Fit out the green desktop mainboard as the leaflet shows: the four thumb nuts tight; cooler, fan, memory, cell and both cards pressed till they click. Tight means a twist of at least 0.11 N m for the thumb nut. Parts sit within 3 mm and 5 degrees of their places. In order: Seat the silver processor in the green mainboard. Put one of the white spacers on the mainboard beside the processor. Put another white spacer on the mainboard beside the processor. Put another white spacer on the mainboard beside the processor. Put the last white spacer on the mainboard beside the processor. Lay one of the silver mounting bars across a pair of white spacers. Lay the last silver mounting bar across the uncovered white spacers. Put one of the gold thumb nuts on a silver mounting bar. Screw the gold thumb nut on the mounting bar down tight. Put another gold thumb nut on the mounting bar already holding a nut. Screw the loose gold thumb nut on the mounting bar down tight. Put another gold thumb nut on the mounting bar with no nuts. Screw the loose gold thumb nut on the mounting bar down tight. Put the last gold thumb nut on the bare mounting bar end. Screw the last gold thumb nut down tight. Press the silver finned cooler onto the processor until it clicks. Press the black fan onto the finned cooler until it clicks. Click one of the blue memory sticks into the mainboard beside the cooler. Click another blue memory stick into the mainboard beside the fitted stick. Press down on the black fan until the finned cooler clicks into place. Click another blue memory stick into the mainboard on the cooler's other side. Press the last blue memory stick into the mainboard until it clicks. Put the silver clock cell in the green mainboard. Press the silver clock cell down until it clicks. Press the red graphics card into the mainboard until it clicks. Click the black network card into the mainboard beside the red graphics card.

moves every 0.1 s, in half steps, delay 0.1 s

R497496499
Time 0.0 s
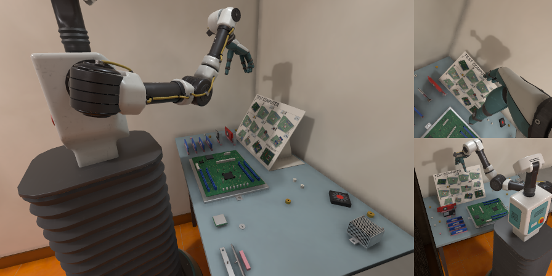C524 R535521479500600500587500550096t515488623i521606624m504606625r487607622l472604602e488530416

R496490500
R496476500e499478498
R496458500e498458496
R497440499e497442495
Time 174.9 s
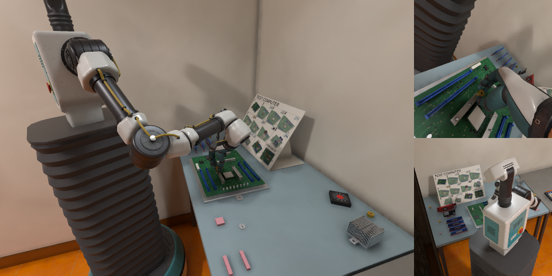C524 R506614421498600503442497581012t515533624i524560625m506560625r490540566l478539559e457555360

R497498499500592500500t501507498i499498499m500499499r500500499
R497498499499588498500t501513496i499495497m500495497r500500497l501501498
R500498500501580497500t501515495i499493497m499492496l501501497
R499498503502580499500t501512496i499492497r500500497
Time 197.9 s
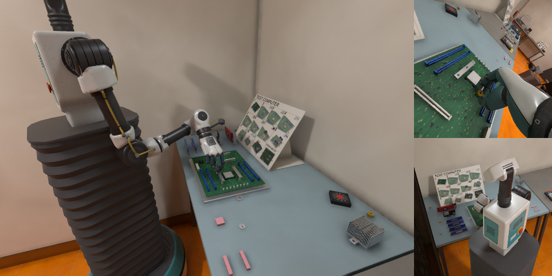C524 R505614421502600497549496413011t510533624i525561625m506558625r490541556l478542551e424581405

R497496499500388500500t504495500i499504500r500501504l500498505
R497496499500386500500t503498500i499502500r500499504l500499504
R499496498502386499500i499500500r500499503l500499503
R500498500502384499500r500498504l501499504
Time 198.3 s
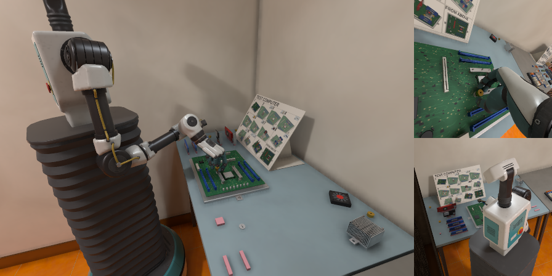C524 R505614420503600498594497467021t515529624i524565625m506564625r490541560l478540555e415581389

R501496502502384499500r500498503l501499504
R499496503502386499500r500499503
R497496504502386499500r500500502
R497494504503404501500l500500501
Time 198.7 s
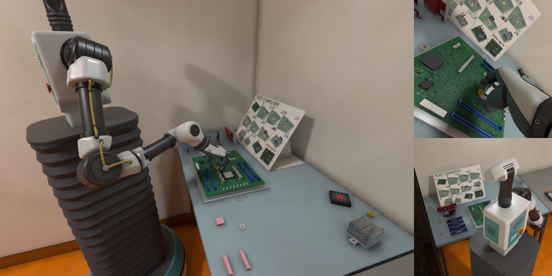C524 R505614420503600500591497541021t515529624i524565625m506564625r490539564l479539559e420570359

R497494504503444501500r500501501
Rr500501501
hold
hold
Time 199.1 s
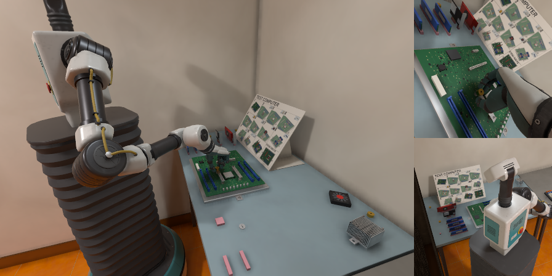C524 R505614420503600502572497569021t515529624i524565625m506564625r490540566l479539559e432556344

hold
R501498502
R504498503
R504500505500498500500
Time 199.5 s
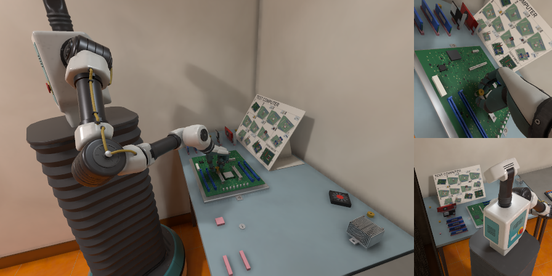C524 R505614420503600502572496569021t515529624i524565625m506564625r490540566l479539559e432556344

hold
hold
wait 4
R497500504501500497500
R497500504503500496500t500504500i500495500m500495500
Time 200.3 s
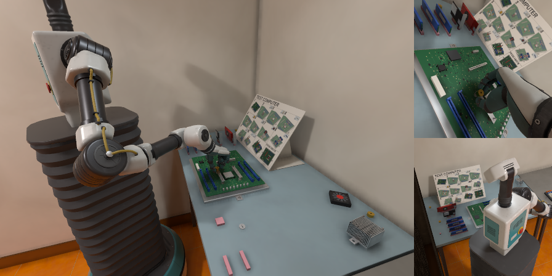C524 R505614420503600503572496570021t515529624i524565625m506564625r490540566l479539559e432556344

R495500503
Ri500495500m500495500
R499498503t500503501i500494500m500499500
Rt500503500i500500499
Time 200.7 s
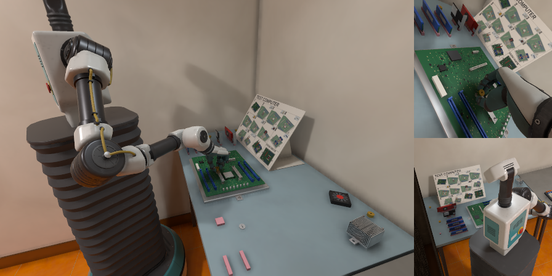C524 R505614421504600504572494570014t515532624i524561626m506561626r490540566l479539559e431556344

Rt500504500i500501499
Rt500505499i499495499m500496499
Rt501513496i498489498m500492497r500500498l500501498
Rt502517493i498487496m499490495r500500497l501500497
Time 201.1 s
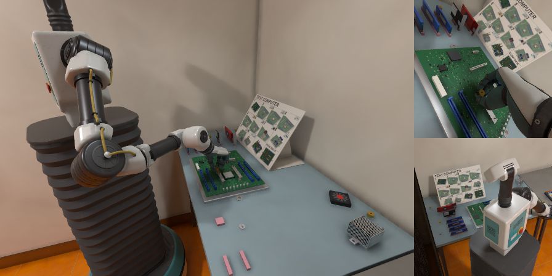C524 R505614421504600504572494570011t515535625i524560625m506561626r490540566l479539559e431557344

Rt502518493m499490495l501501497
Rt502516494i498490496r500500497l501501497
Rt502517494m500492497r500500497
Rl500500498
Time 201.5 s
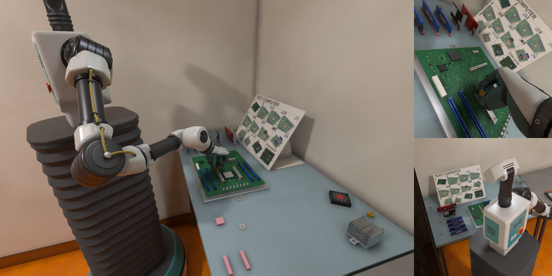C524 R505614421504600504572494570008t515536624i525557625m505559625r491540562l479540555e431557344

Ri497490496r500500497l500500498
Rt502518493i497489496m500491496l500500498
hold
R498496501t502519493r499501498l500501498
hold
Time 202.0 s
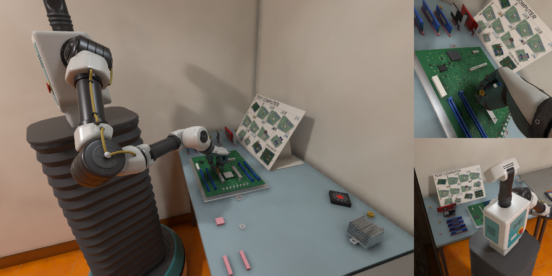C524 R505614421504600504572494570008t515536624i524558626m506559625r491540559l479540553e431557344

hold
R499496503500522500500t502522491i497486495m500489495r500501499l500501499
R497496504500544500500
R497496504500556500500m500489494r500502499
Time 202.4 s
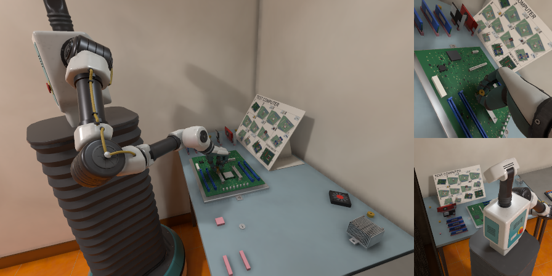C524 R505614421504600504574494567008t515536624i524558626m506559625r490541557l478541551e430558345

R497496504500558500500t504523491m499488494
R499498503497558499500
R499498503497558499500t507523491m499486493
R498496501498558501500
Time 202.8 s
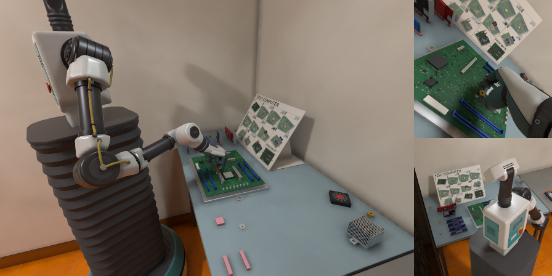C524 R505614421505600503594494534007t510536623i524556625m506560626r490543556l478542551e419570358

R500496500500556500500t511523491
R500496500500544500500
R498496501497530499500
R497496499497522499500t512523490m498484492
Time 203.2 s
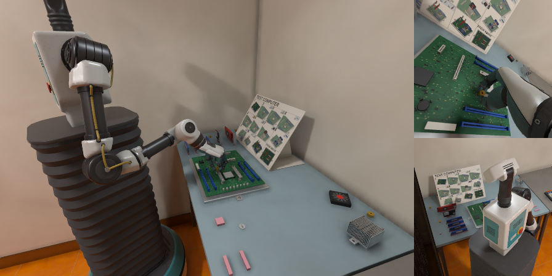C524 R505614421506600501600494499007t509536623i524555625m507561626r490543556l478542551e413577373

R497496499498520501500
R498498501500492500500t513523490
hold
hold
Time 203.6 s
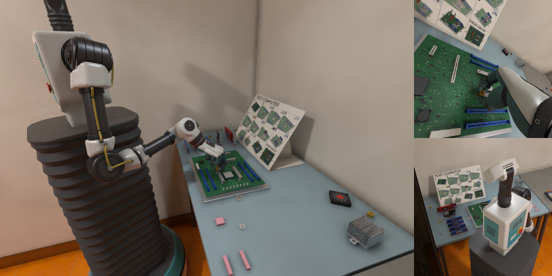C524 R505614422506600500599494490006t510536623i524555625m506560626r490543556l478542551e412579378

Rt513524490m500485493
hold
R499498503
hold
